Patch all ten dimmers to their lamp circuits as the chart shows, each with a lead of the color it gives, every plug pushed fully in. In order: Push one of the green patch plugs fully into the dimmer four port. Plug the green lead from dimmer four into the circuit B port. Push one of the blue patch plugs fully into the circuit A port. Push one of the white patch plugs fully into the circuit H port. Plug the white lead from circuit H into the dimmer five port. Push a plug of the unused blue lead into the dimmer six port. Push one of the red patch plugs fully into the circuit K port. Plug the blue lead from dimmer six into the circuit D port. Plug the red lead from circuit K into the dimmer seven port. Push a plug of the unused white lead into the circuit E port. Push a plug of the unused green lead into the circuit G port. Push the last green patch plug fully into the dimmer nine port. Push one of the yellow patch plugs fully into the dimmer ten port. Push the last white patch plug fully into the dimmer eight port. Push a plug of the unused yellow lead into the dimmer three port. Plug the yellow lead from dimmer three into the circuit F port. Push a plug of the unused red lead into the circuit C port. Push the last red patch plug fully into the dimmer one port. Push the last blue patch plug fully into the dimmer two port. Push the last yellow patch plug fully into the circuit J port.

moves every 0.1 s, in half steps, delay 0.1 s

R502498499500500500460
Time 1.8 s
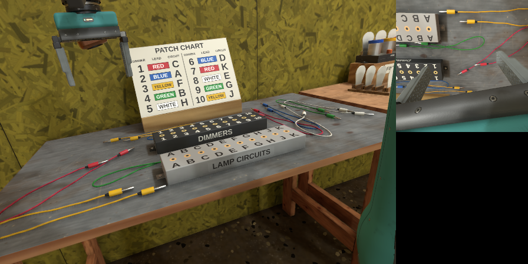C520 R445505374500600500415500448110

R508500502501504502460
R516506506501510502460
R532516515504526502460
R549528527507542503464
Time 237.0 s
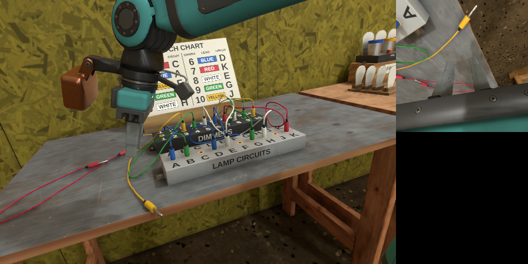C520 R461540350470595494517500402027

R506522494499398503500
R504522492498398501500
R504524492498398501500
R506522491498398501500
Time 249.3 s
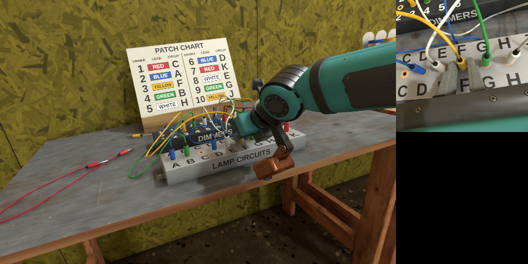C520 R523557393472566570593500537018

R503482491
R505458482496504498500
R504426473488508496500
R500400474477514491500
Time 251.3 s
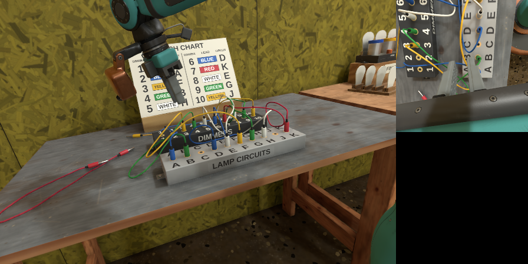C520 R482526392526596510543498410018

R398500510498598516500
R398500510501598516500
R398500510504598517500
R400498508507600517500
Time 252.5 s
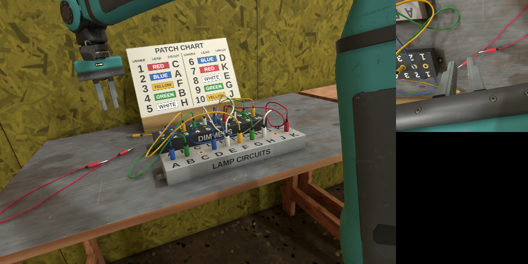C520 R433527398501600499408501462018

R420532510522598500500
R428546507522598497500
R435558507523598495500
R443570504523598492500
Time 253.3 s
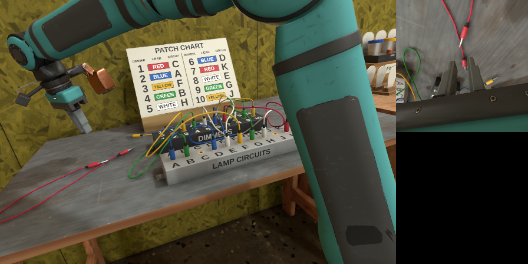C520 R411544400516597517422502563018

R483560499511556488500
R490538499506536491500
hold
R500506500501508497500
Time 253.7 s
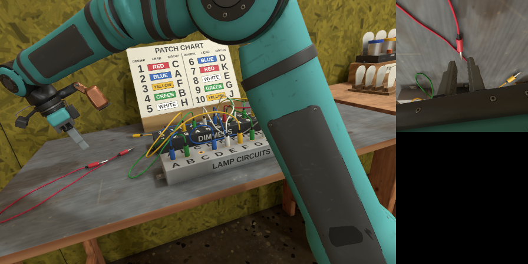C520 R407555400529594516449502586018

hold
hold
hold
hold
hold
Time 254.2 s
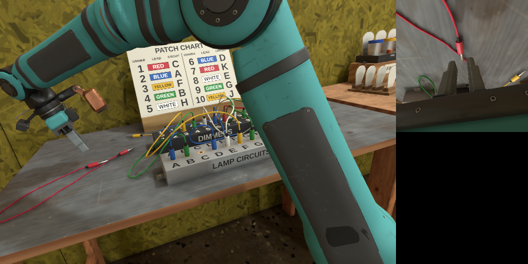C520 R407556400531594515452502588018

hold
R504496499
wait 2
R504500499505502497500
R504504499511504488500
R506514498520506472500
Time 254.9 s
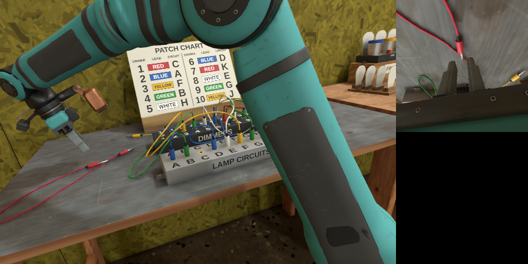C520 R408556400532594516452501588018

R508524497526510456500
R509536499529512442500
R509544499532512436500
R507548500526510445500
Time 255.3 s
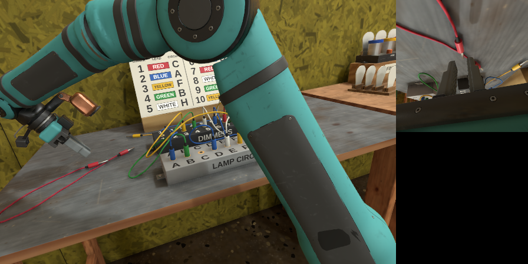C520 R408560400553581525457500590018

R507546500519506456500
R506536498511504473500
R504526499506502484500
hold
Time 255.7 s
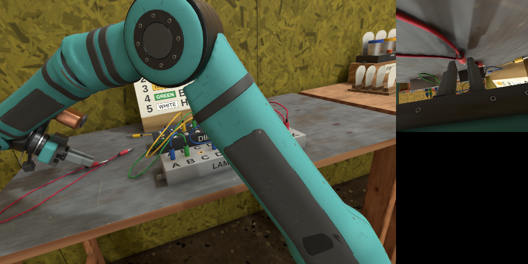C520 R409568400571564530460500592018

hold
hold
hold
R503498501500500500482
hold
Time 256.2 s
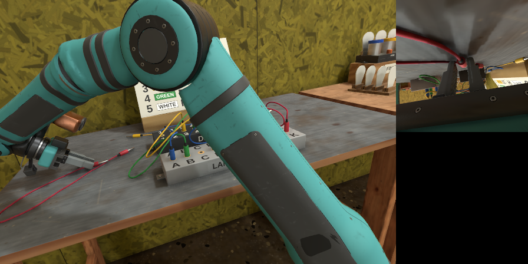C520 R409569400572562531461500592018

hold
hold
hold
hold
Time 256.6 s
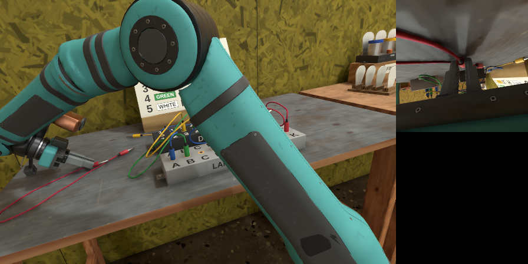C520 R409569400572562531461500592011

R503486498499500506500
R503470498496500512500
R506436498492502524500
R512406499487508535500
R521374498485516543500
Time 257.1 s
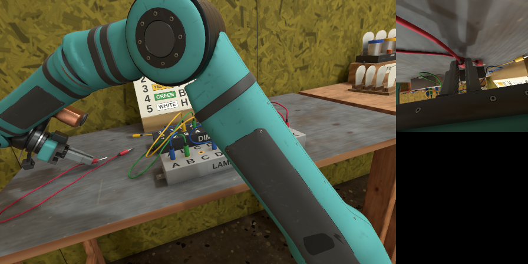C520 R409564400568567529461500592011

R529354497483522547500
R538344496484528549500
R547344498487534549500
R560356496489536548500
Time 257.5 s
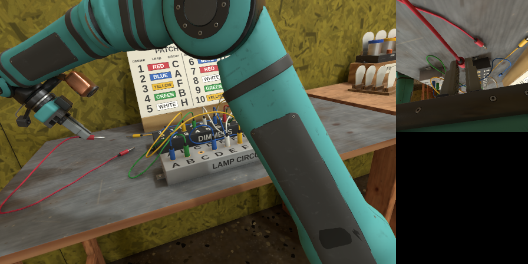C520 R413543400551584515472499596011

R573374498491536549500
R590404495493534548500
R605432495496534545500
R626460495498534544500
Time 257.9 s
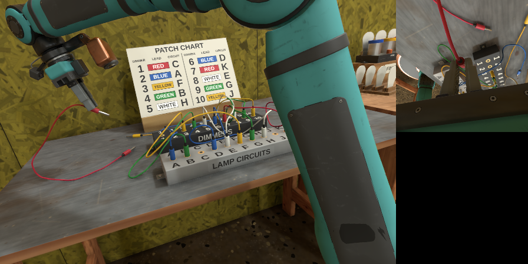C520 R425524399529596503491499600011

R644480493501536545500
R658490492502536547500
R665496489506536549500
R666496486508536548500
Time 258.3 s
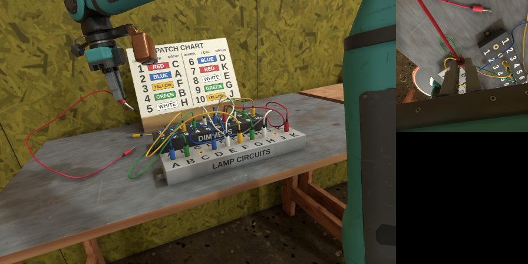C520 R446521399505600500511500599011

R665498482512538547500
R663498471514538546500
R658500460515538545500
R642504447516536542500
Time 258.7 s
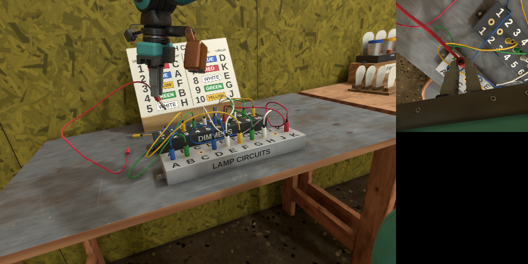C520 R472521396480598507531500595011

R623512440518534538500
R595532444519532536500
R571556455519530533500
R545588470519530533500
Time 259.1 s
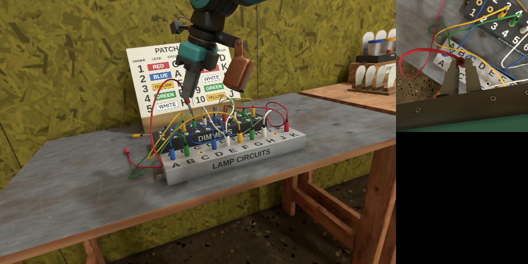C520 R491524387461590521548500588011

R528612481520528530500
R515614490515522523500
R508600494513516516500
R503570498
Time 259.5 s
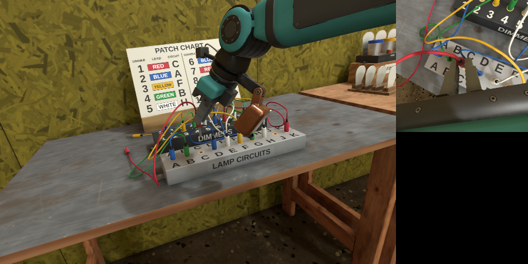C520 R495540384452580536560500580011

R502544499
R502522499
hold
hold
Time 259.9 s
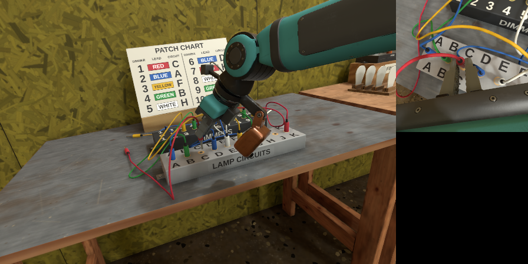C520 R495547384451578539562500578011

hold
hold
hold
R499500498
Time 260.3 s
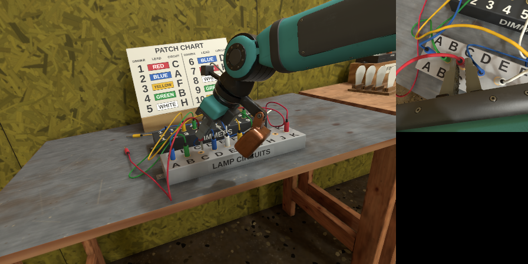C520 R496548384451578539562500578011

hold
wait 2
R499500498
R497502499501500504500
R496506498
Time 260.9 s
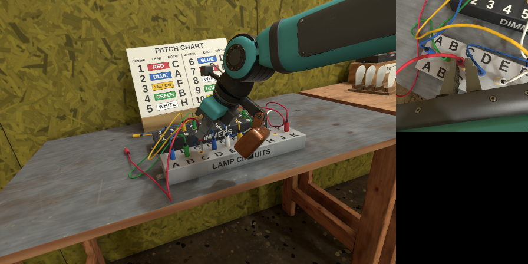C520 R495548384451578539562500578011

R496508498503500505500
R499508498
R499510498501500502500
R500512500
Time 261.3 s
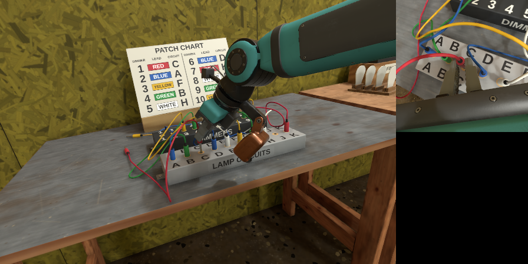C520 R495549384450577540562500578011

R500514500
R500514500
R500512500
R500512500
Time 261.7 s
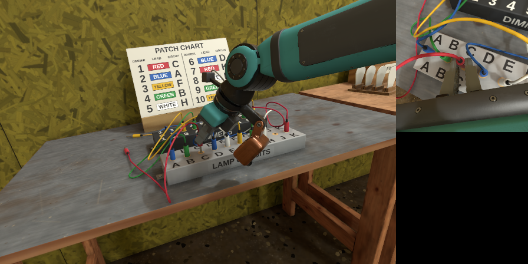C520 R495552384449577539562501578011

R500514500
R500516500
R500516500
R500516500
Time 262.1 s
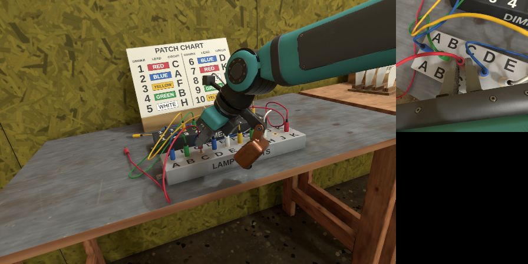C520 R495553384449577539562501578011

R500516500
R500518500
R500520500
R498520501
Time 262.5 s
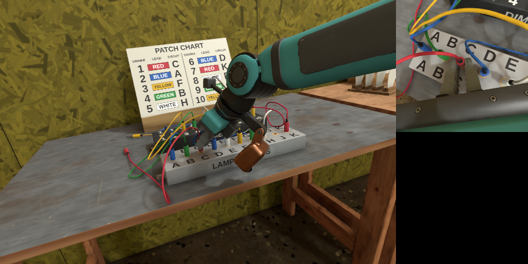C520 R495555384449576540562501578011

R498520501
R498520501
R498520501
R497524502
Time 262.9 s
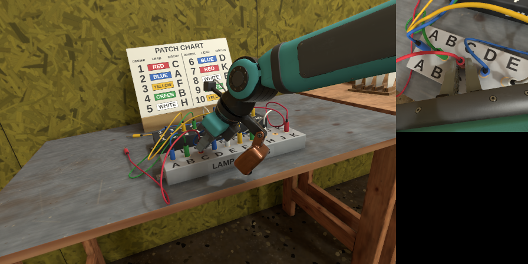C520 R495557384449576540562501578011

hold
hold
R498500501499500498500
hold
hold
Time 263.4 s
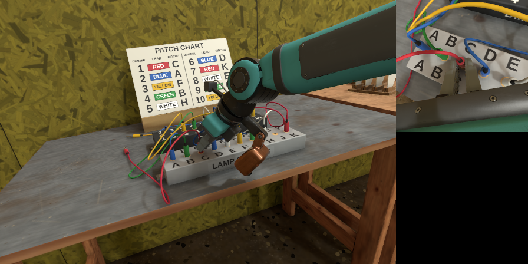C520 R495557384448575541562501578011

R500500500499500498500
hold
hold
R500500500499500496510
R502500499499500496506
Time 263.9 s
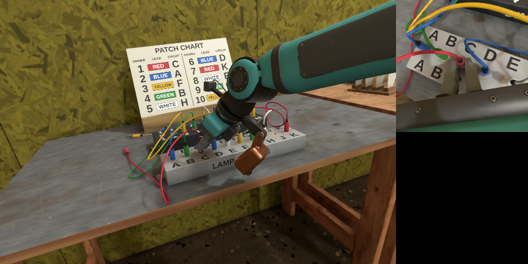C520 R495557384449576540562501578012

R505488497
R509472492499498498500
R513444487497494495500
R513416487491490487500
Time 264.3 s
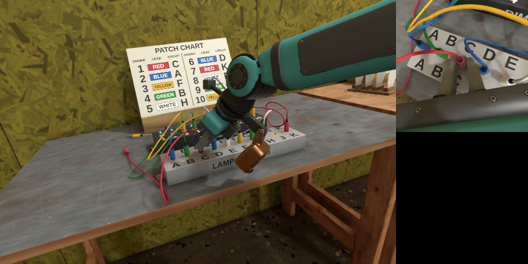C520 R495555383450577540562500579017

R504394492483482478500
R493382500478474467500
R476392511476464463500
R460408519479456461500
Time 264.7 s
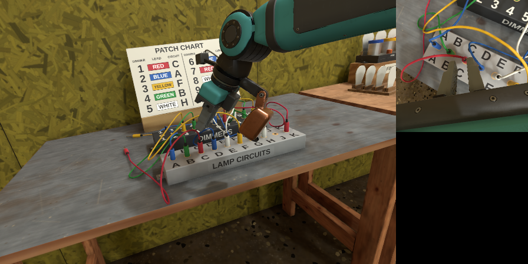C520 R496539382457585528554499584017

R442430529483442463500
R426448537487428466500
R414466545491418468500
R405478548493412471500
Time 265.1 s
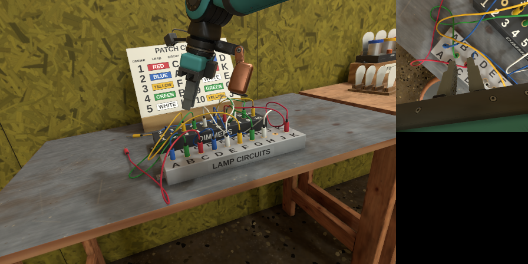C520 R487528386469595509525499597017

R402490551497410473500
R402496551499410477500
R403500550503410479500
R403500550507410481500
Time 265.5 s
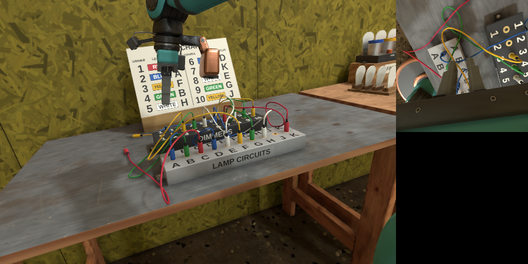C520 R472526395483598495477501597017

R402500551510410482500
R403502552511408483500
R406508550513408484500
R409516548517408486500
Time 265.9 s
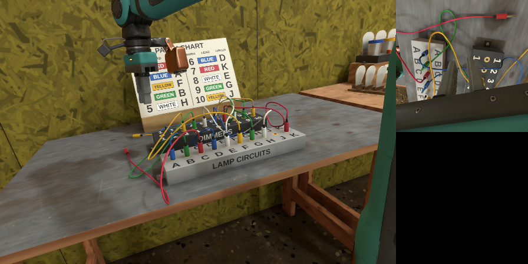C520 R457526403496600495433502575017

R416526543521410488500
R421538543522410490500
R428552540524410493500
R436566537527410494500
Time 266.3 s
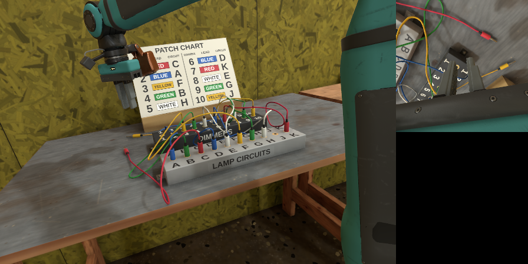C520 R443531410504600505406502534017

R444580532531412499500
R453590526530414502500
R461594521528420506500
R471590517526430507500
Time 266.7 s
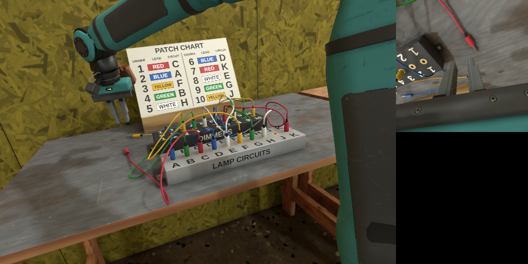C520 R434544415499598521401502487017

R479572512520446508500
R488550508515462509500
R495528503
hold
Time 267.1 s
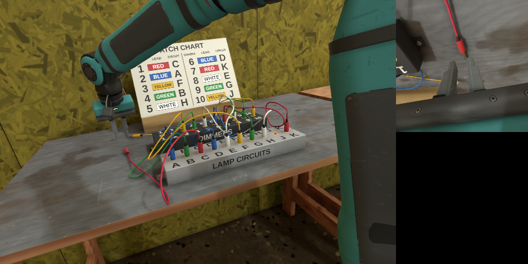C520 R430555417488595529409502459017

hold
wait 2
R503496501500500500500
hold
R503498501504500502510
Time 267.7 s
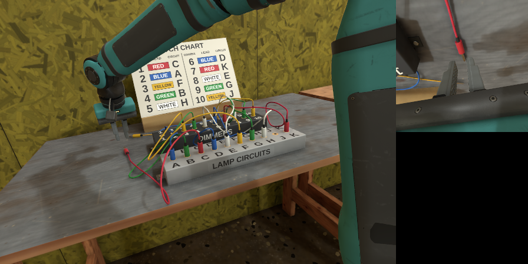C520 R430556417486594530410501457017

R503502501509500506500
R502510503520500513500
R503518505538498521500
R503528505550498525500
